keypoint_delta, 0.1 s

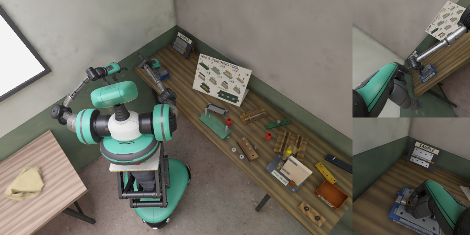R -335 1342 1337, -23 94 26, 76 0 65, 5, tips 17 32 125, 15 60 126, 7 45 65, -10 42 58, -22 41 52. L -492 1127 1084, 12 93 36, -73 33 -60, 54, tips 15 1 124, 15 -93 125, 6 -44 74, -10 -40 66, -22 -39 59. Base. Camera 1402, -10 84 54, 99 11 0

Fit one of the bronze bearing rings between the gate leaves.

R504501497497496509489497502t498508498i501492498m500500500r500500500l500500500 L500500500504498503498501497t500500500m500500500r500500500l500500500 B500500500
